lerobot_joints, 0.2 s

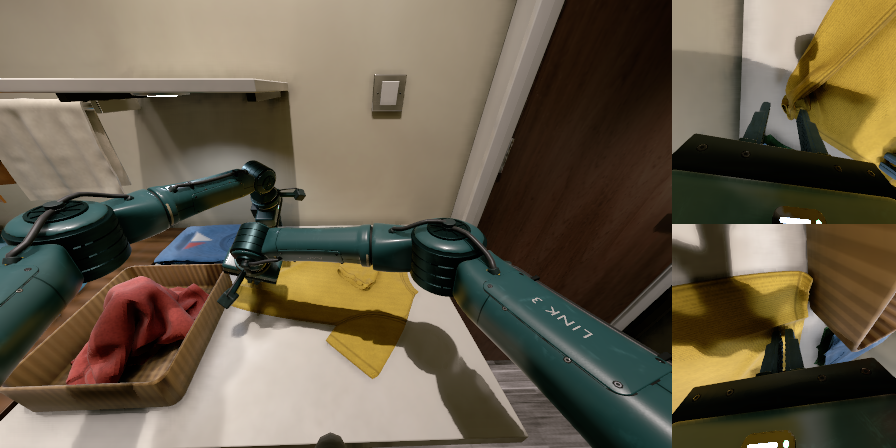R joints 87 -11 -98 67 -115 61 -89, 528 194 20, 45 29 -85, 0 95 32, 6. L joints 93 19 -97 53 83 -69 -55, 688 163 61, 38 0 -93, -93 1 -38, 38. Torso joints 256. Base. Head -1 31. Camera 118 -2 427, 85 -2 -52, -2 -100 0
{"right_j1.pos": 87.4, "right_j2.pos": -10.8, "right_j3.pos": -97.6, "right_j4.pos": 66.5, "right_j5.pos": -115.1, "right_j6.pos": 61.1, "right_j7.pos": -89.5, "right_grip.pos": 5, "left_j1.pos": 93.2, "left_j2.pos": 19.2, "left_j3.pos": -96.8, "left_j4.pos": 52.9, "left_j5.pos": 83.2, "left_j6.pos": -68.8, "left_j7.pos": -54.5, "left_grip.pos": 35, "t1.pos": 255.7, "forward.pos": 0.0, "left.pos": 0.0, "turn_left.pos": 0.0, "pan.pos": -1.2, "tilt.pos": 31.4}

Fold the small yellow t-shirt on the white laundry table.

{"right_j1.pos": 86.8, "right_j2.pos": -11.0, "right_j3.pos": -97.9, "right_j4.pos": 66.0, "right_j5.pos": -114.8, "right_j6.pos": 61.0, "right_j7.pos": -89.8, "right_grip.pos": 7, "left_j1.pos": 93.4, "left_j2.pos": 18.5, "left_j3.pos": -96.4, "left_j4.pos": 51.2, "left_j5.pos": 84.1, "left_j6.pos": -70.0, "left_j7.pos": -55.9, "left_grip.pos": 35, "t1.pos": 255.3, "forward.pos": -0.1, "left.pos": 0.0, "turn_left.pos": 0.0, "pan.pos": -1.2, "tilt.pos": 31.4}
